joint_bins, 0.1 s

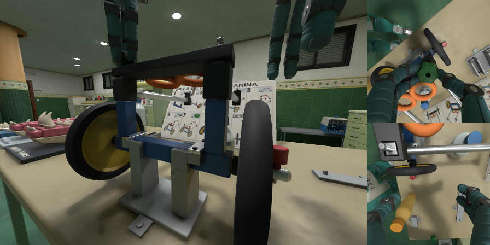R joints 117 74 -69 122 -59 97 -68, 339 -167 1133, 0 1 -100, 81 -58 0, 102, tips 0 -60 145, 12 59 147, -12 59 147. L joints 122 47 -74 87 -65 101 85, 445 58 1158, -2 2 -100, 96 26 -2, 25, tips 0 21 145, 12 -22 146, -12 -20 146. Torso joints 467. Base. Head -8 9. Camera 199 -13 1076, 98 -14 -15, -14 -99 0

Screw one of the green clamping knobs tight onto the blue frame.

128 128 128 128 128 128 128 207 128 128 128 128 128 128 128 128 128 127 127 130 128 126 130 87 22 128 128 128 128 128 128 128 128 128 128 128 128 128 128 128
